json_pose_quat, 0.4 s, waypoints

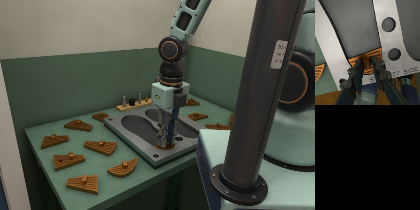R 255 223 900, 0 0 -100, 62 -79 0, 21. Base. Camera -376 280 1284, 92 -3 -39, -1 -100 5
{"arm": {"position": [0.255, 0.223, 0.900], "rotation": [0.002, 0.945, 0.326, 0.000], "gripper": 0.021}, "base": [0.000, 0.000, 0.000]}

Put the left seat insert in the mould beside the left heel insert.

{"arm": {"position": [0.255, 0.224, 0.910], "rotation": [0.002, 0.945, 0.326, -0.001], "gripper": 0.020}}
